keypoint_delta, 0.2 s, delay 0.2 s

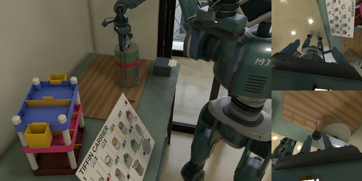R -76 617 1231, 0 100 1, -42 -1 91, 36. L 199 329 583, 0 100 0, -67 0 74, 110. Base. Camera 916, 0 60 80, 100 1 0

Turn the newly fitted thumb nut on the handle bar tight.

R500501499532499543468500459 L500500500 B500500500
